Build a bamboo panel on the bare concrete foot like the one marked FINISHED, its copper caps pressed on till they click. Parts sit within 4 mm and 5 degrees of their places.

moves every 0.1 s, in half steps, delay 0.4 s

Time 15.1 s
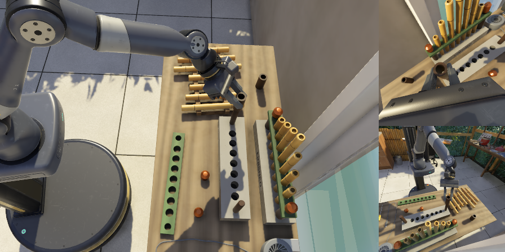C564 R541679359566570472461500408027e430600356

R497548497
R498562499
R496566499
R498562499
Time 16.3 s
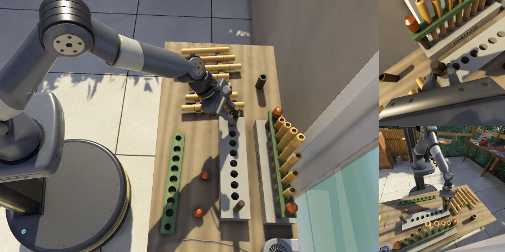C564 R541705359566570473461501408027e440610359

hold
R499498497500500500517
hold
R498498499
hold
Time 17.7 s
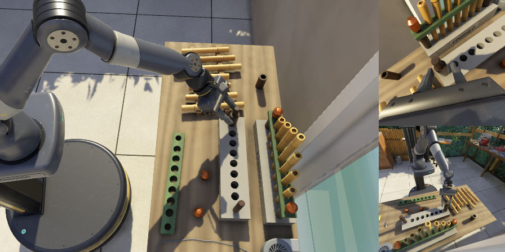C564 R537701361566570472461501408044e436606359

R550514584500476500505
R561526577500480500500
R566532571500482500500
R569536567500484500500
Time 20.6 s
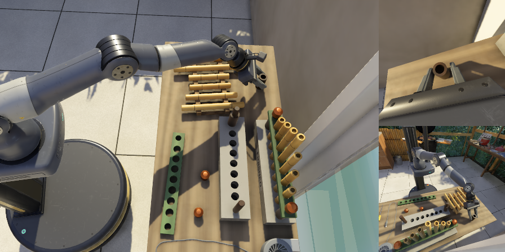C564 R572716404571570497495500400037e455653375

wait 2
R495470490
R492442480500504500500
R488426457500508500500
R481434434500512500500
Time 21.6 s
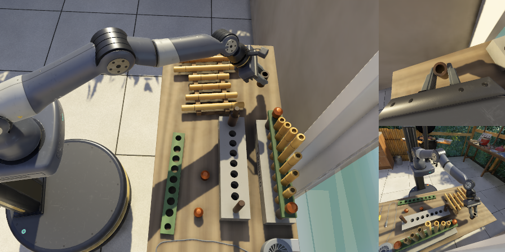C564 R571707400571570495493500400028e453644373

R471450403500518500500
R471454403499518502500
R472456401499520502500
R472460401500518500500
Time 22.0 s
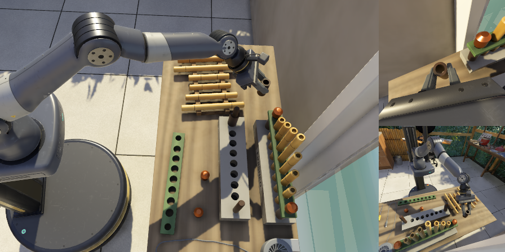C564 R566695381570570487481500402028e448626365

R471464398500518500500
R471468398500520500500
R470472396500520500500
R468474395500520500500
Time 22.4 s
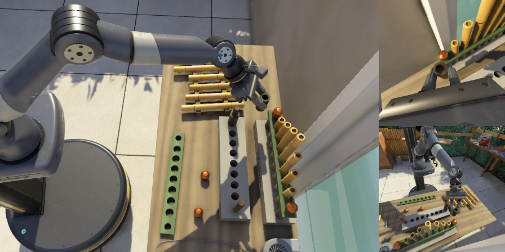C564 R560685360567570478468500405028e443614357

R468478395500520500500
R470484396500520500500
R468488393498520499500
R468492393498520499500
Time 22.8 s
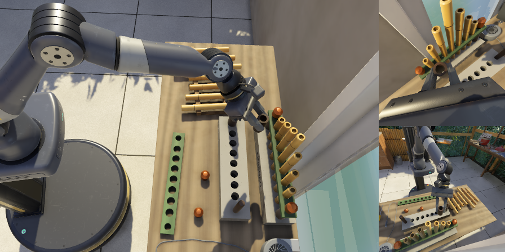C564 R554678338564570469455501411028e438606348

R468496395500520500500
R467500397500518500500
R471508411500516500500
R477514428500514500500
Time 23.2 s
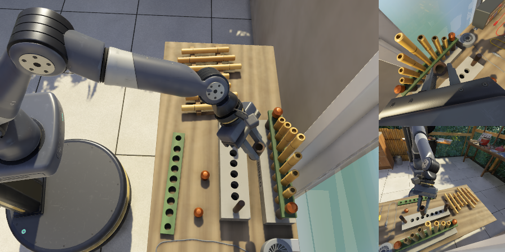C564 R547675316559570459443501418028e435602340

R485520452500510500500
R490518475
R495510490500502500500
hold
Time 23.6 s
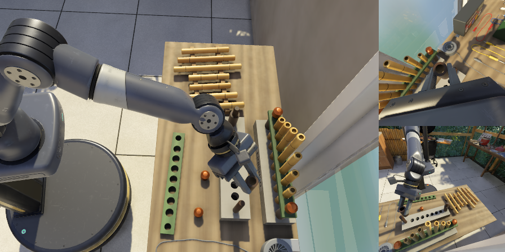C564 R541675294553570452432501426028e433601333

hold
hold
hold
hold
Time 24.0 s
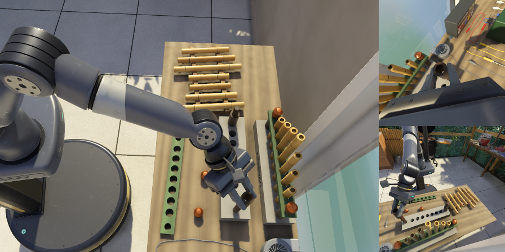C564 R539679287550570450429501430028e434602330

hold
R497498501
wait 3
R497506501
R497514503
R497518501
R498520499
R496532499
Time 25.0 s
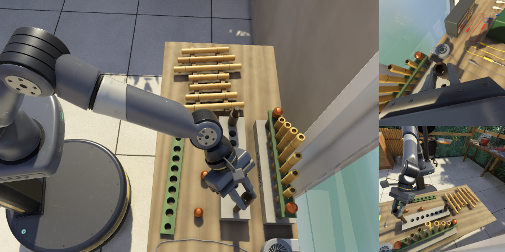C564 R539679287550570450429501430028e434602330

R497546501
R498558499
R498566499
R498564499
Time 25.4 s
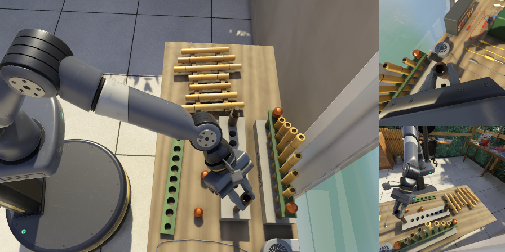C564 R538683288550570450429501430028e435604330

R497556501
R497542501
R497526501
R498510499
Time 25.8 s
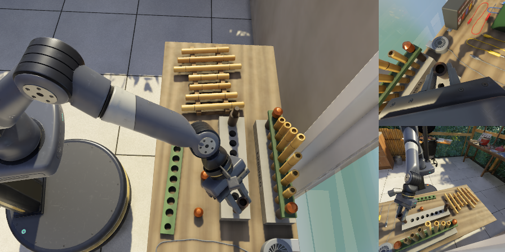C564 R538695288550570450429501430028e439608329

hold
R498498499
hold
hold
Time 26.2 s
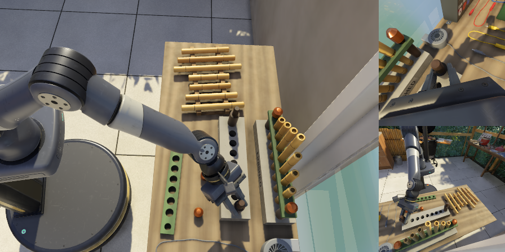C564 R539705288550570450429501430028e443613329

R498498499500500500516
hold
hold
hold
hold
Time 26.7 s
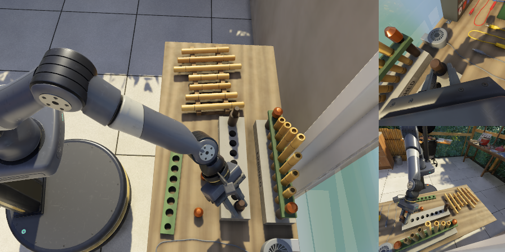C564 R539705288550570450429501430028e443613329

hold
R479478516
R460462534498504499500
R443468547498518499500
R434494548500530500506
R432510548500536500500
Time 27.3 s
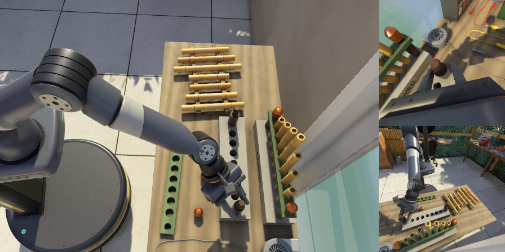C564 R539705288550570450429501430044e443613328

R433518544499538502512
R436524543499540502500
R436526541500540500506
R436524541500540500500
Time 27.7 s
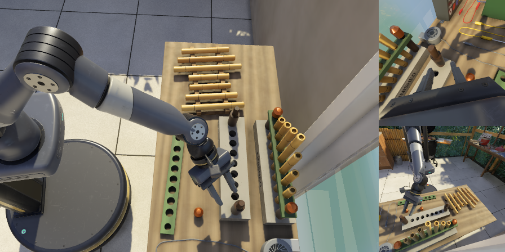C564 R528701297544570444421501439044e438606335

R436522543502540501500
R436524543502540501500
R436524543499538502500
R444522537499534502500
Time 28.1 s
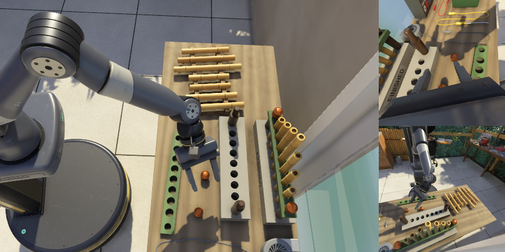C564 R514705306527570434407501463062e438606343

R452516532500530500500
R464512523500522500500
R476508515502512501500
R489504507502506501500
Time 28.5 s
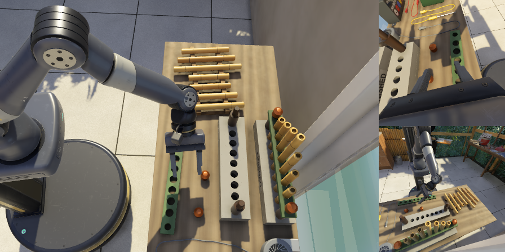C564 R501711315506570429400500492062e440608350

hold
hold
hold
hold
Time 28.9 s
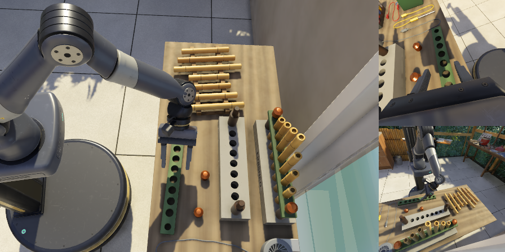C564 R493714321494570429400500509062e441610353

hold
hold
R499498497
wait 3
R496516482500500500497
R493530466500500500494
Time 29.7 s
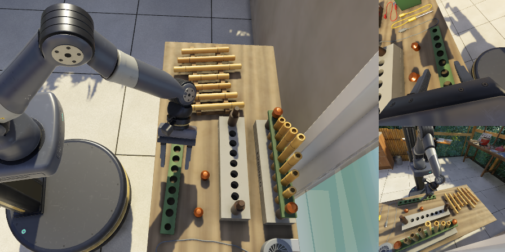C564 R493714321493571430400500510062e441610353

R493534461
R495530466501500498497
R496522475
R497514484
R498506493
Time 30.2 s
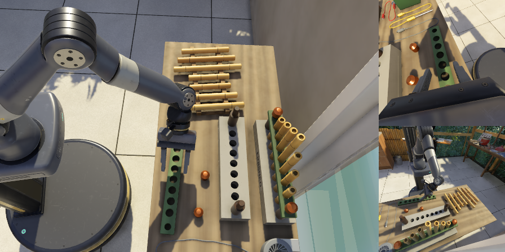C564 R492717318493571429400500510056e443612351

hold
hold
R498498499500500500460
R498498499500500500460
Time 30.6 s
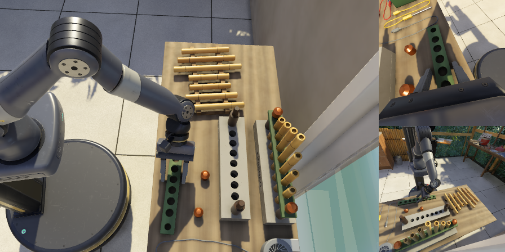C564 R492723312494571430400501510053e445614348

R498500499500500500460
R498500499500500500460
R498500499500500500490
R498500499500500500490
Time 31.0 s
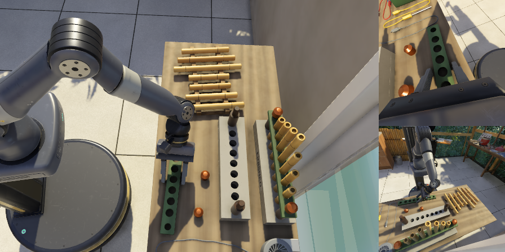C564 R492723312494571430400501510046e445614348

R498500499500500500490
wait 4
R504472499
R512444502
R528426506
R543424509500498500500
R557424512
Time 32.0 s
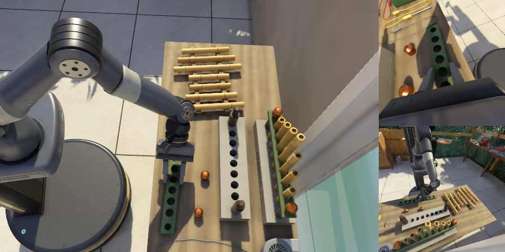C564 R492723312494571430400501510039e445614348

R565426515498496499500
R570432517
R577434517500496500500
R581440517500496500500
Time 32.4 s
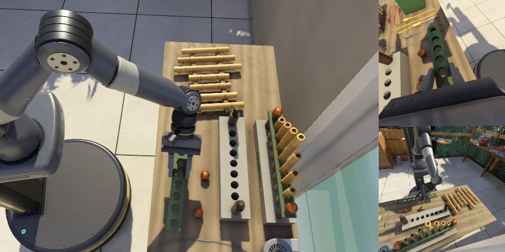C564 R498709313494571430400501509039e441609348

R583446517
R581454517498496499500
R577464515
R564480512501496498500
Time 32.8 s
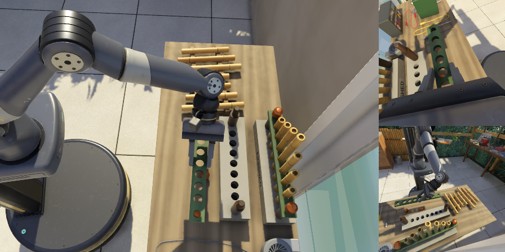C564 R513694317495571429400500507039e443612349

R548494509
R530502506
R514510503
R504508499
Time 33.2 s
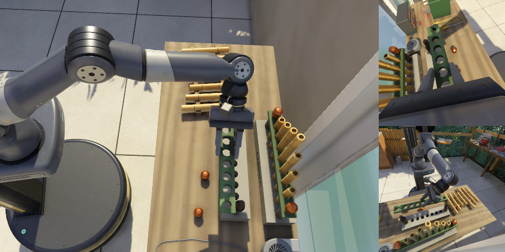C564 R530684321496570429400500505039e451625351

hold
hold
R498498499
hold
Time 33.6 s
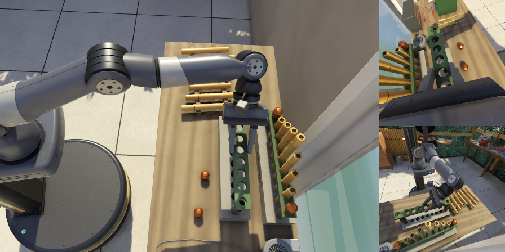C564 R538685322498571429400500504039e456636352

hold
R498506499
R498514499
R498520499
R498520499
R498528499
R498534499
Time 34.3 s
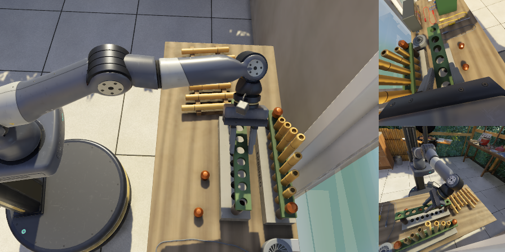C564 R538686322498571429400501504039e456637352

R498530499
R498520499
hold
R498502499
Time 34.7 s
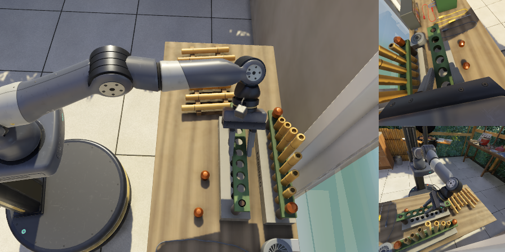C564 R538691322498571429400501504039e457638352

hold
hold
hold
R498498499500500500515
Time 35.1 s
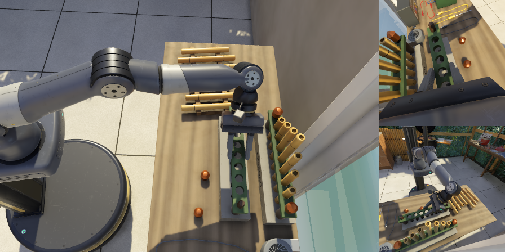C564 R538696322498571429400501504039e457640353

hold
hold
hold
hold
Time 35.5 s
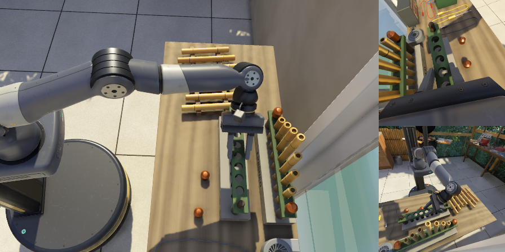C564 R538696322498570429400501504039e457640353

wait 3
R493478508500496500500
R486460514500494500500
R476454502501488498500
R465466479500482500497
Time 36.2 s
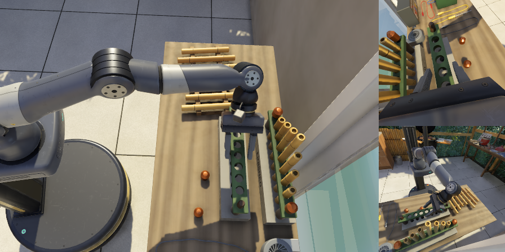C564 R538696322498570429400501504054e457640353

R455476460500476500500
R449492452502474501500
R444510442502472501500
R441528438500470500497
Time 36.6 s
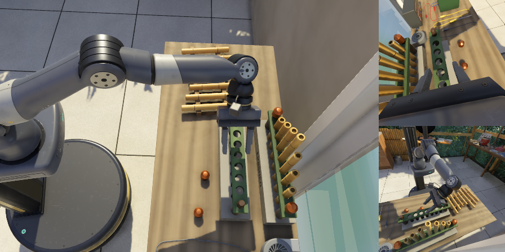C564 R535689323503570429400501497054e453630353

R441544440500470500500
R443556445500472500500
R448566449500474500500
R453568453500476500500
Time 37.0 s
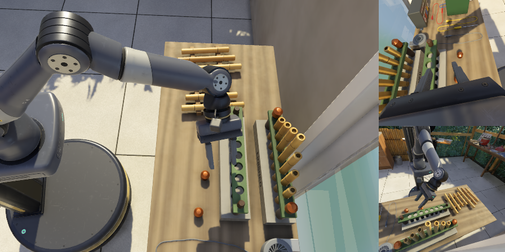C564 R524689312517570431403501476048e442610347

R460564462502480501500
R470554472502486501500
R479538482500490500500
R488524487500494500500
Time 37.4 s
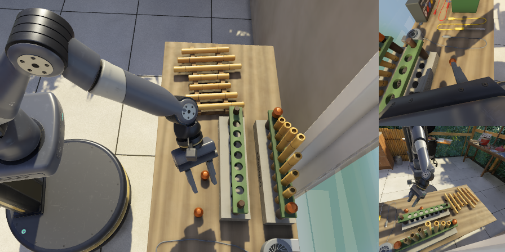C564 R513702301531570436410501457048e435602341

R494512494
hold
R498498499
hold
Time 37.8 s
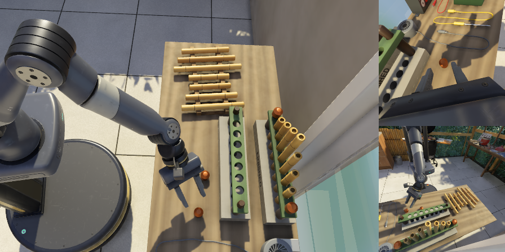C564 R507712295538570440415501448048e436603335

hold
R507514486498498499497
R517532472498498499495
R518538468
R517530472
R510522478
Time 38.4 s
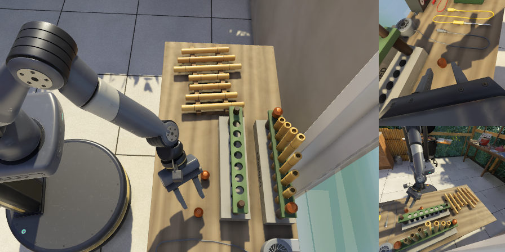C564 R507713295538571440415501447048e436604335

R507514488
R502506494
R501500498500500500497
R498498499500500500497
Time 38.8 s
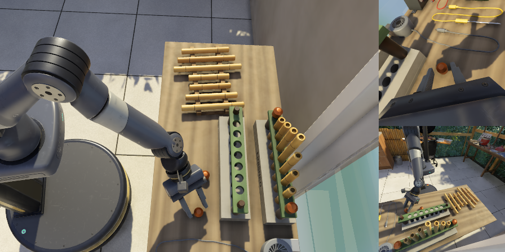C564 R511720289538570440415500447043e441610331

R498498499500500500460
R498498499500500500460
hold
hold
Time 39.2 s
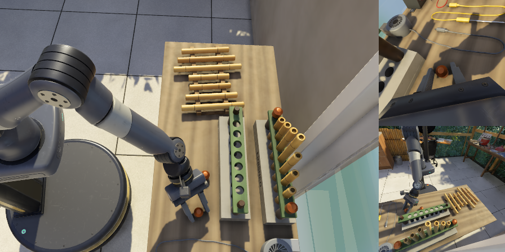C564 R512723287538570440415500447042e443612330

hold
hold
R500472500
R504444501
